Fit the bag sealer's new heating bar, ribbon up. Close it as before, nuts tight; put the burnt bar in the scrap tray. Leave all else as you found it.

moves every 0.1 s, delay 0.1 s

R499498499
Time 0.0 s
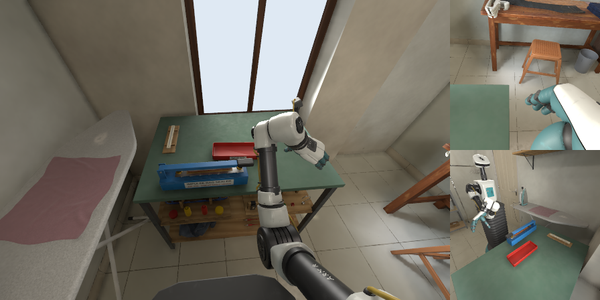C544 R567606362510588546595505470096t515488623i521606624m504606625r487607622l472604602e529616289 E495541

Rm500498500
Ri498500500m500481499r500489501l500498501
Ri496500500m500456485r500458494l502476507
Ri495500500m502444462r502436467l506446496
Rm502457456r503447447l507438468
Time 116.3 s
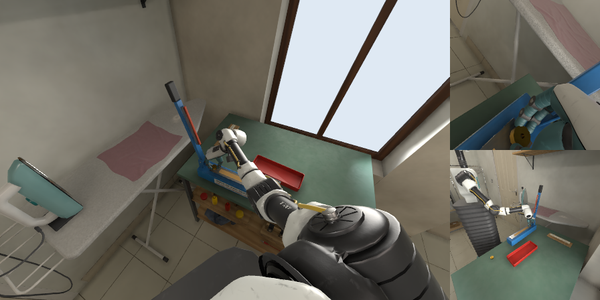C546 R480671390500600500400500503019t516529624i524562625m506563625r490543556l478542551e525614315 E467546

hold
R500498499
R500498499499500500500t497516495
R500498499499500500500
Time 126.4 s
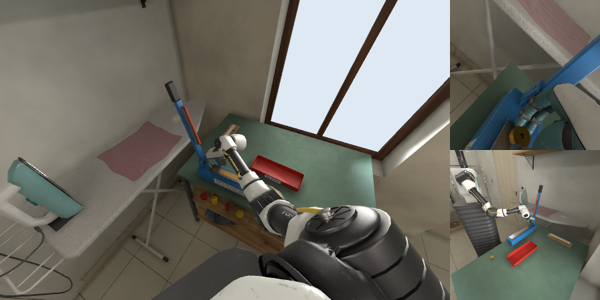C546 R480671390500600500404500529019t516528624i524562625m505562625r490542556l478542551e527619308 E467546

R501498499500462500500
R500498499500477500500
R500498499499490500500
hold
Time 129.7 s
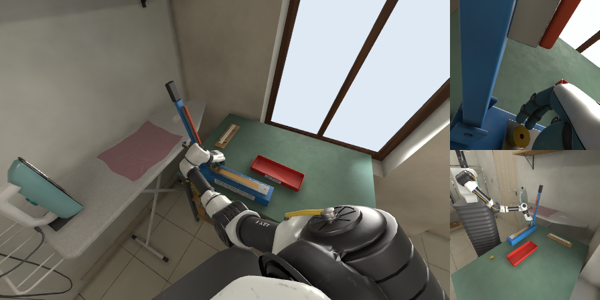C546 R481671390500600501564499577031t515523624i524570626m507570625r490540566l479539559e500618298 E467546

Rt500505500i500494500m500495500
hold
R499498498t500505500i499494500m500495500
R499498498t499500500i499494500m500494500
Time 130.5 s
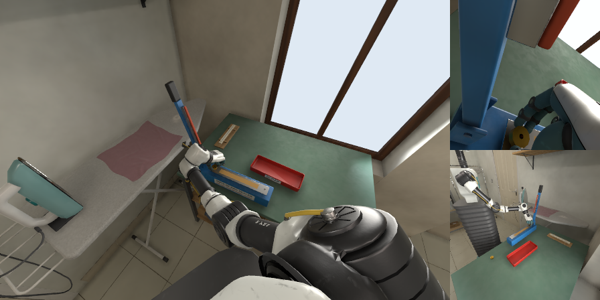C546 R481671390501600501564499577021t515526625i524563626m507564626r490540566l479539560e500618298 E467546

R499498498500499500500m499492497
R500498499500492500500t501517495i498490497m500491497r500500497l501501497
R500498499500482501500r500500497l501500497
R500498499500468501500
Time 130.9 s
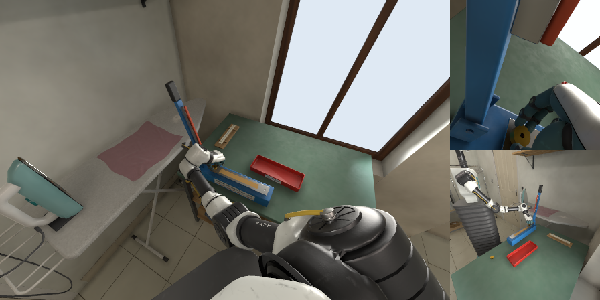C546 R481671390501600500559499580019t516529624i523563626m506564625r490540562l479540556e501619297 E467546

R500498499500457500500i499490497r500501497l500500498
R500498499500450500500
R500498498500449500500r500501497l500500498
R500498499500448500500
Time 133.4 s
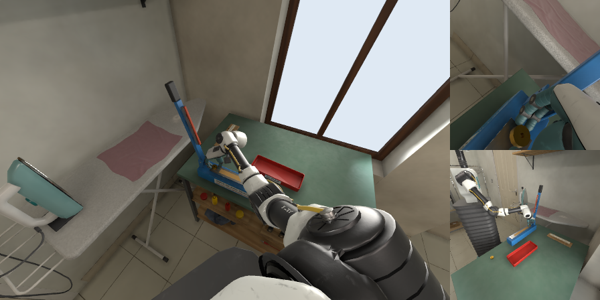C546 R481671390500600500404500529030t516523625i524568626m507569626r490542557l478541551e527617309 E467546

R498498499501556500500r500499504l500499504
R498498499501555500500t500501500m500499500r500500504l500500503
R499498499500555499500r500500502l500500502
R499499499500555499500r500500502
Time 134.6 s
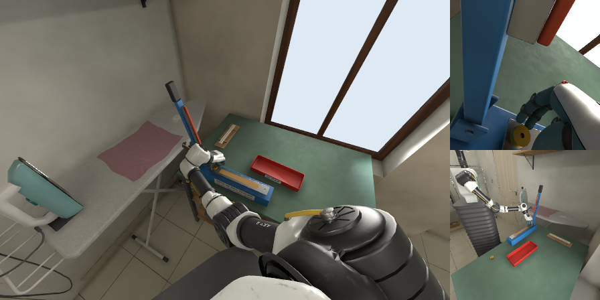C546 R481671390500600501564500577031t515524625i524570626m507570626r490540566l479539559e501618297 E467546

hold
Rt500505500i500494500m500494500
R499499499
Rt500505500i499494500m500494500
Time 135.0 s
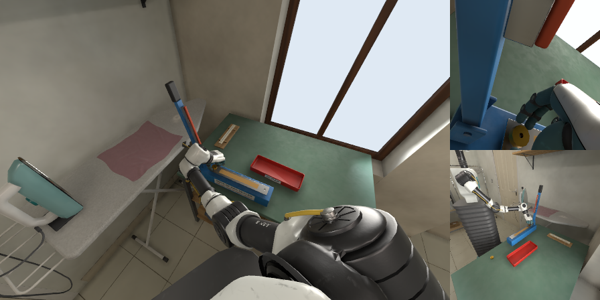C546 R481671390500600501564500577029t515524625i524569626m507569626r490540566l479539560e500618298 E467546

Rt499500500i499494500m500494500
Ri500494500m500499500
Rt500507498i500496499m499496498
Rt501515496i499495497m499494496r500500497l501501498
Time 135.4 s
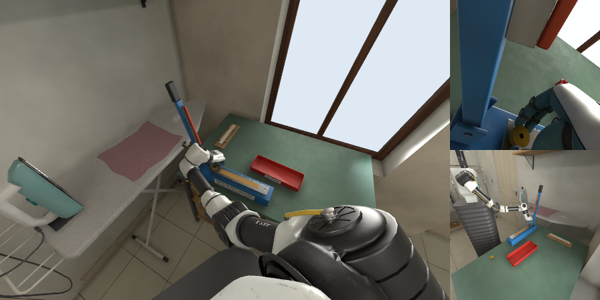C546 R481671390500600501564499577022t515526625i524563626m507564627r490540566l479539560e500618298 E467546

Rt502517495i498494497m499492496
R499498498500499500500t501513497i499495498m500494498r500500497l501500497
R500498498500492500500r500500497l500500497
R500498499500482500500t501511497r500500497
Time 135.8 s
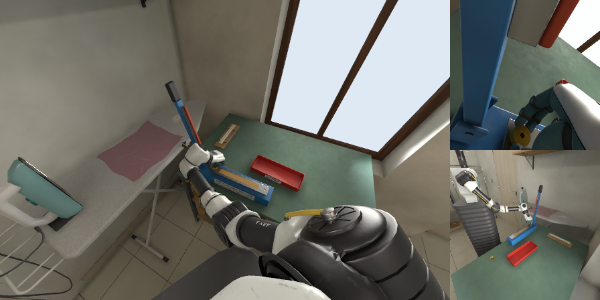C546 R481671390500600501564500577019t515529624i524563625m506564625r490540563l479539557e500618298 E467546

R500498499500468500500i499494498m500493497r500500497l500500498
R500498499500457500500r500500497l501501498
R500498499500450500500
R500498499500448500500t500512497r500501498l500501498
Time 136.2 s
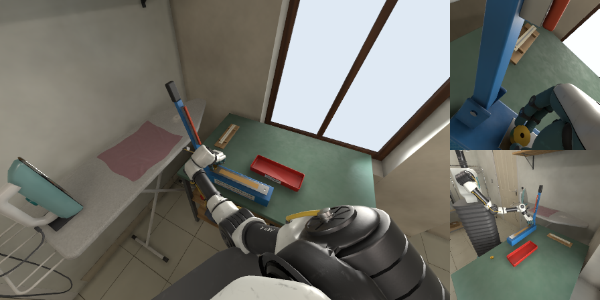C546 R481671390500600500533500595019t516529624i524563625m506564625r491540560l479540554e507623293 E467546

R500498499501448500500t500514496i499493498m500493497r499501498l500500498
R500498498501449500500t500516496i499492498m500492497l500500498
R500498499500449500500t500517495r499501499l500501498
R500498499500449500500m499491497
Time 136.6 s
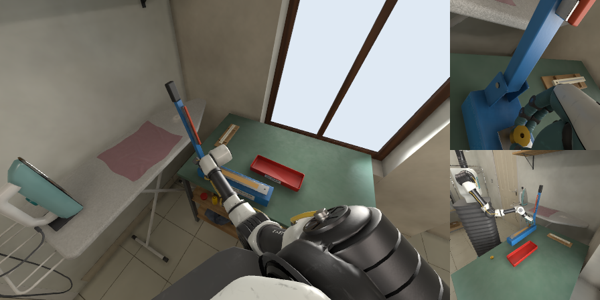C546 R481671390500600501466500594019t516529624i524563625m507564625r490541557l479540552e519626293 E467546

R500498499499448501500r500502499
R500498499500448501500
R500498499499448500500
R500498499500449500500
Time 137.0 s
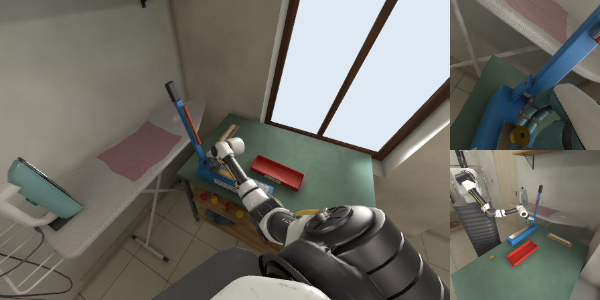C546 R481671390500600500415500553019t516529624i524563625m506563625r490542556l478541551e528621304 E467546

R499498499499454500500
R500498499499461501500
R500498498499476500500
Rt498516495
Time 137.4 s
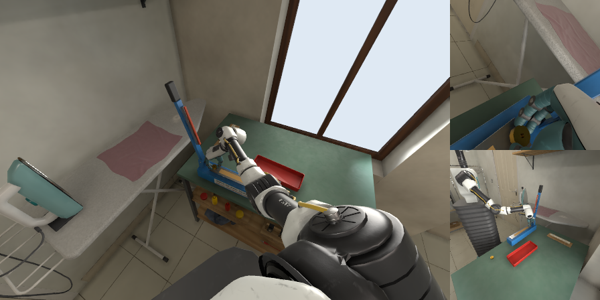C546 R480671390500600500400500495019t516529624i524563625m506563625r490542556l478541551e523610318 E467546

hold
R500498498500500500500
hold
hold
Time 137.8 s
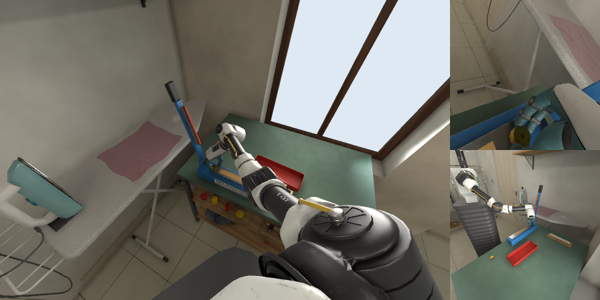C546 R481671390499600500401499486019t515529624i524562625m506563625r490542556l478541551e521607321 E467546

R500498499500502500500t500508498i499496499m500496498
R499498499500505500500t501500500i500500501m500499500
R500498499500512500500t500498500i500502500m500502500
R500498499500521499500t500496500i500504500m500504500
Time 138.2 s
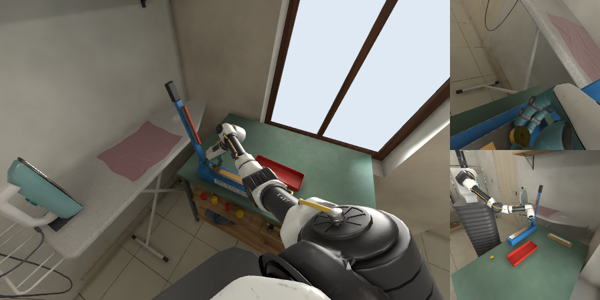C546 R481671390499600500401499489020t515528624i524563626m506564626r490543556l478541551e522608320 E467546

R500499498500536499500t500496500i500507499m500506500r500499502l500499501
R500499498500548500500t500497500i499507499m500505499r500497503l500498505
R500499497500555500500t500499500m500503500r500498506
R499498499501555500500i500501500r500499504
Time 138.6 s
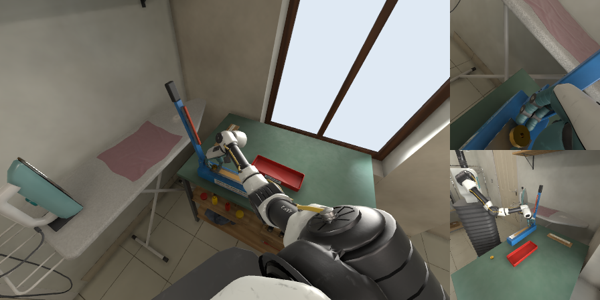C546 R481671390500600499405500530030t515524624i524569625m506569626r490541558l478540552e527617309 E467546

R498498499501555500500r500500503
R498498499501555500500r500500502l501500502
R499499499500556499500r500500502
R499499499500556499500r500500502
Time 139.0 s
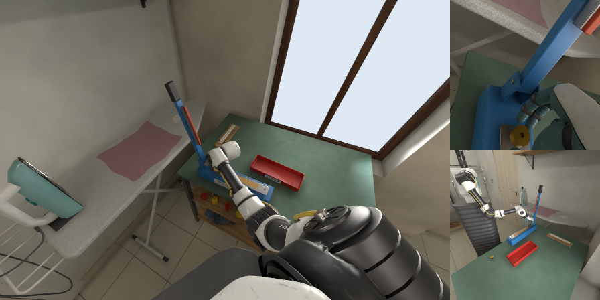C546 R481671390499600500448500585032t515524624i524570625m506570626r490540562l478539556e523625296 E467546

R499499499500556499500r500500502l500500502
R499499499501556499500r500500502
R499498499500555499500r500500502l500500502
R499498499500550499500
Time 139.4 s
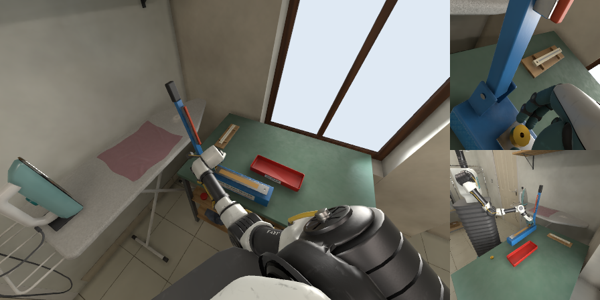C546 R481671390499600500518500598031t515524624i524570625m506570626r490540565l478539559e510624292 E467546

R500498499500536499500
R500498499500519498500
R500498498500507499500
hold
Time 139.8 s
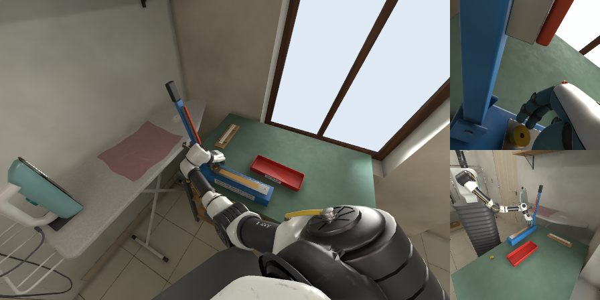C546 R481671390500600501563500577031t515524624i524570625m506570626r490540566l478539560e501619297 E467546

hold
Rt500505500i500496500m501494500
hold
Ri500496500m500494500
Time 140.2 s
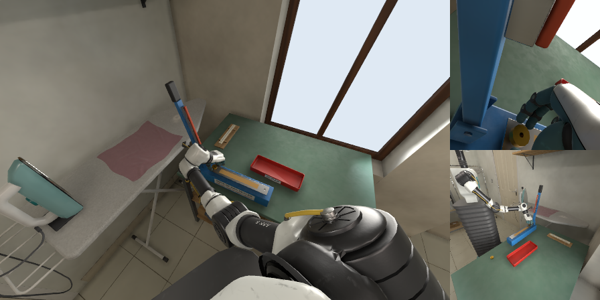C546 R481671390500600501565499576030t515524624i524570625m506570626r490540566l478539560e500618298 E467546

R500499499t500504500i500496500m500494499
Rt500499500i500496500m500499499
Ri500496500
Rt500502499i499500500m500498499
Rt500509498i499498499m500495499r500500499l500500499
Rt501514497i499495498m499492498r500500497l501500497
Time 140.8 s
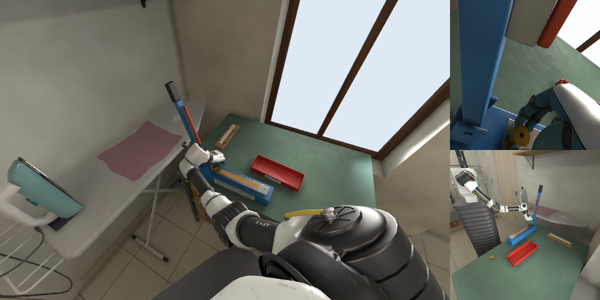C546 R481671390500600501564499576022t515527624i524564625m507565625r490540566l478539560e500618298 E467546

hold
R500498499500498500500r500500497
R500498499500491500500i499495499r500500497l501500498
R500498499500482500500l501500498
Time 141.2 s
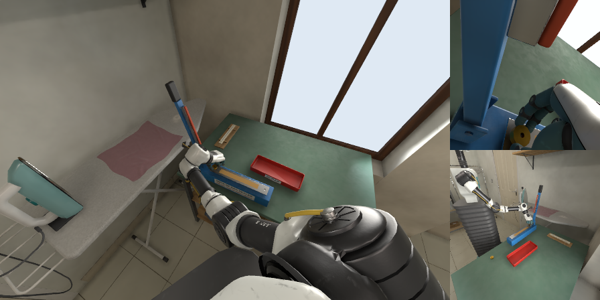C546 R481671390500600500563500578020t515529624i524564625m506564626r490540563l479539557e500618298 E467546

R500498499500468500500t500513497m500493497r500500497l500500498
R500498499500457500500i499494498r500500497l500500498
R500498499500451500500t499513496l500500498
R500498499500449500500t499514496m500492497r500501497l500501498
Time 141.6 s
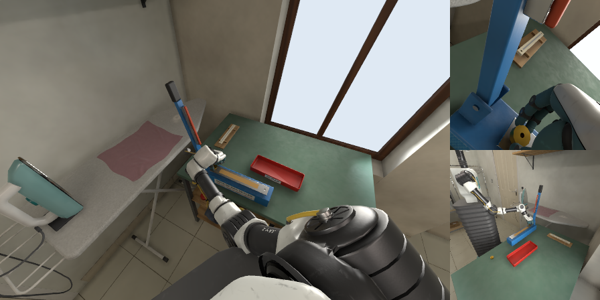C546 R481671390500600500524500597019t516529625i524563625m506564625r490540559l479539554e507623293 E467546

R500499499500448500500t499516495i499493498l500501498
R500498499501448501500m500491496
R500498499500449501500r499501499l500501499
R500498499500449501500l500501499
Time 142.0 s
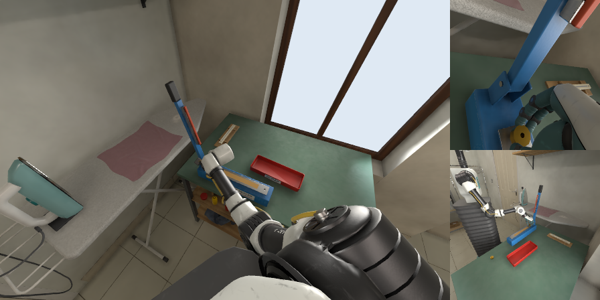C546 R481671390500600500459500591019t516529624i524563625m506564625r490541557l479540552e519626293 E467546

R500498499500448500500
R500498499500448500500t499516495r500502499
R499498499499448500500
R499498499499449501500
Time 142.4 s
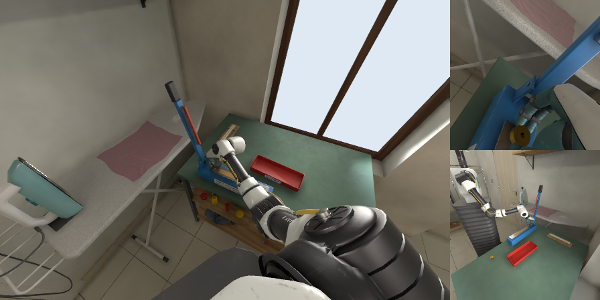C546 R481671390500600501411500546019t516529624i524563625m506564625r490542556l478541551e527621304 E467546

R500498499499453501500
R500498499500462501500
R500498499500476500500
hold
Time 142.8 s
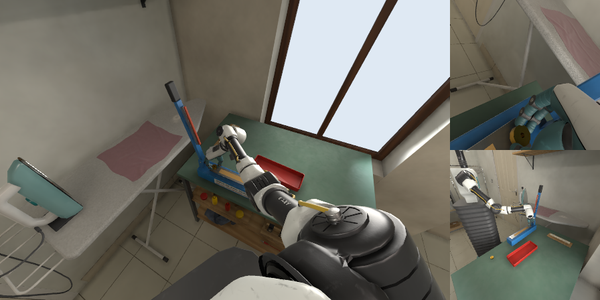C546 R481671390499600500400499491019t516529624i524563625m506563625r490543556l478541551e523610318 E467546

hold
hold
R499498498499502500500t499508498i499497499m500495498
R499498498499505500500t500499500i500499500m500499500
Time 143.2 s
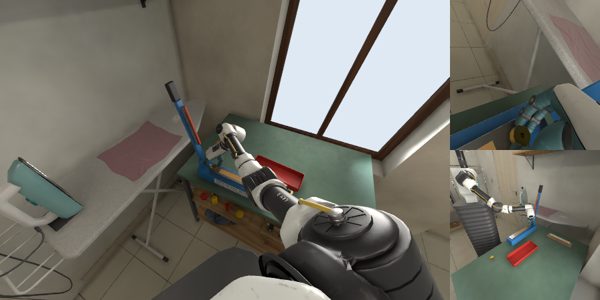C546 R481671390499600500401499486019t516529624i524563625m506563625r490543556l478541551e521607321 E467546

R499498498500512500500t500498500i500502500m500502500
R500498498500522500500t500496500i500505500m500504500
R501499498500536499500i500505500m500505500
R500499498500548499500
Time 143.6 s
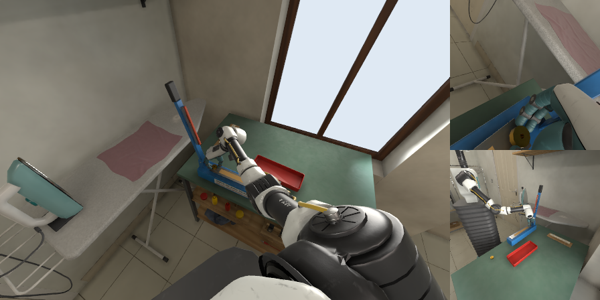C546 R481671390500600500400500506026t515525624i524566625m506566625r490543556l478541551e524612316 E467546

R499498498500553500500r500498503l500499501
R499498499501555500500i500501500m500501500r500498507l501498505
R499498499501556500500r500500505l500499504
R499499499501556500500i500501500r500499503l500499503
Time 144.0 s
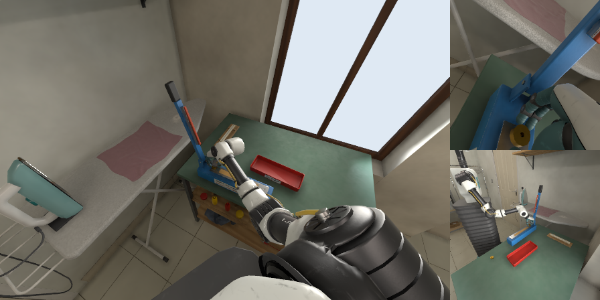C546 R481671390500600500427500569030t515524624i524569625m506569625r490541560l479540554e527622302 E467546

R499498499501555500500r500500502l500500502
R499499499500556499500
R499499499500556499500r500500502
R499499499500557499500r500500502l500500502
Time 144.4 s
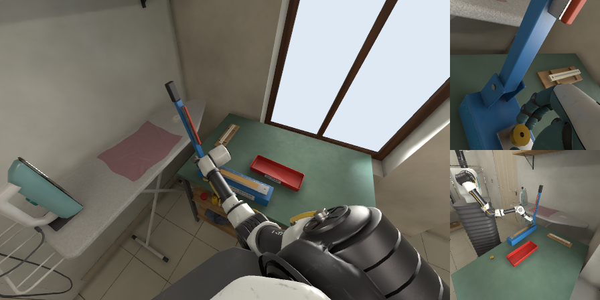C546 R481671390499600500491500600030t515524624i524569625m506569625r490541563l478540556e517626292 E467546

R499499499500555499500r500500502
R499498499500549498500r500500502
R499498500500536498500l501500501
R500497499500519499500r500499501l501500501
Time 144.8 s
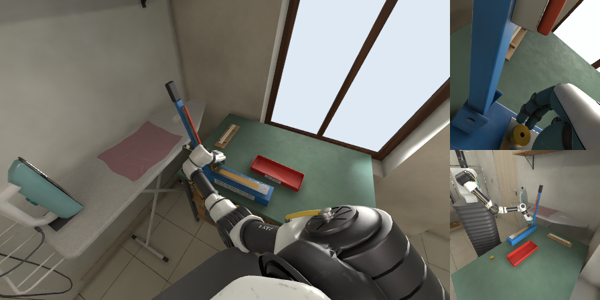C546 R481671390500600500556500583030t515524624i524569625m506569625r490541565l478539558e504621295 E467546

hold
R500498498500501500500
hold
hold
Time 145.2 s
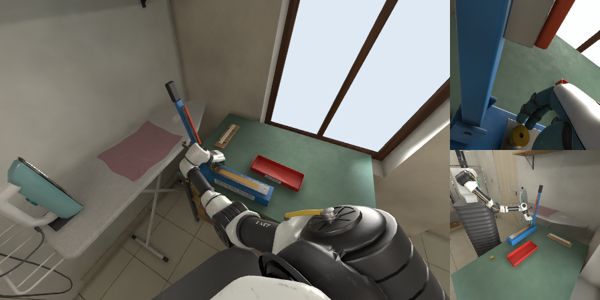C546 R481671390500600500564500577030t515524624i524569625m506569625r490540566l479539559e500618298 E467546

hold
hold
Rt500505500i500496500m500495500
hold
Rt500505500m500495500
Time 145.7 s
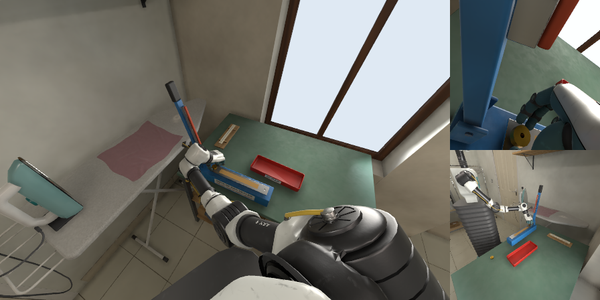C546 R481671390500600500564500577026t515526624i524568625m506567625r490540566l479539559e500618298 E467546

Rt499505500i500496500m500495500
Rt499500500m500499500
Ri500496500
Rt500505499i499499500m500497499
Rt501512497i499497499m500493498r500500498l500500499
Rt501515496i499496498m500492497r500500497l500500497
hold
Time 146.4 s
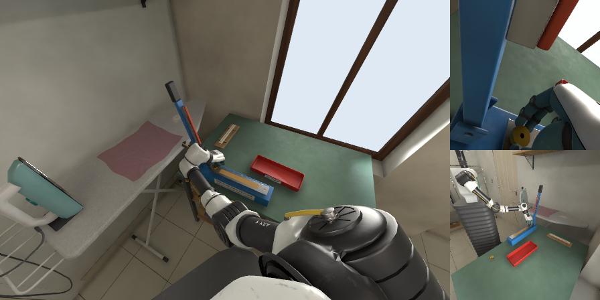C546 R481671390500600500564500577020t515529625i524564625m506564626r490540565l479539559e500618298 E467546

R500499498500496500500r500500497
R500499499500488500500i499495499r500500497l501501498
R500498499500475500500m499492497l501501498
R500498499500462500500t500514496r500500497l501501498
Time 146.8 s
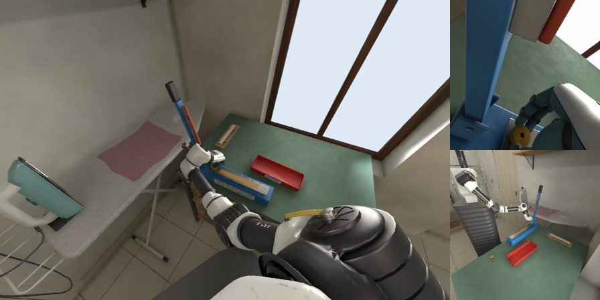C546 R481671390500600500557500582019t516529624i524564625m507564625r490540561l479540555e501619297 E467546

R500499499500452500500t500515496i499494499l500500498
R500499499500449500500i499494498m500492497r500501497l500500498
R500499499500448500500t499517495i499493498m500491497l500500498
R500499499501449500500t499518495r500501498l500501498
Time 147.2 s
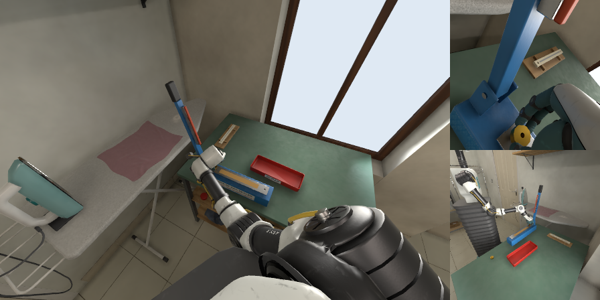C546 R481671390500600500500500600019t516529624i523564625m506564625r490540558l479540553e511625292 E467546

R500499499500448501500r499501498
R500499499500448501500
R500499499500449501500
R500499499500448500500r500502499
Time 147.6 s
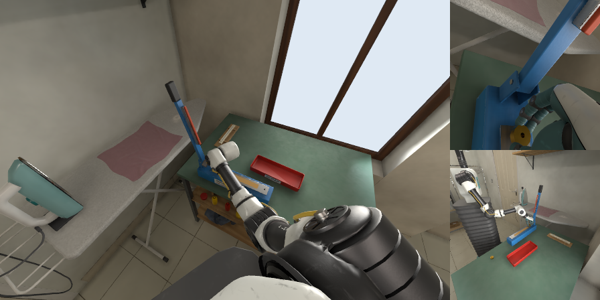C546 R481671390500600500437500578019t516530625i523563625m506564626r490541556l478541551e523625296 E467546

R500499499499448500500
R499499499499448500500
R499499499499452501500
R499499499499457501500
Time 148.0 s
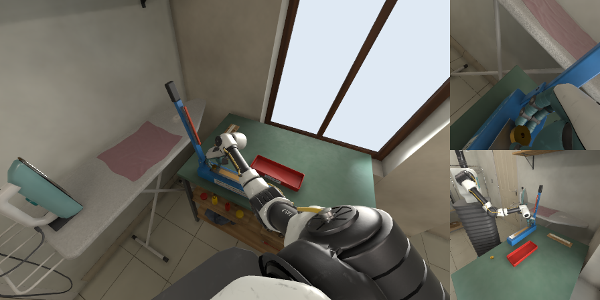C546 R480671390500600501402500522019t516529625i523563625m506564626r490543556l478541551e527618309 E467546

R499498499499469500500t498518494
R499498499499483500500
hold
hold
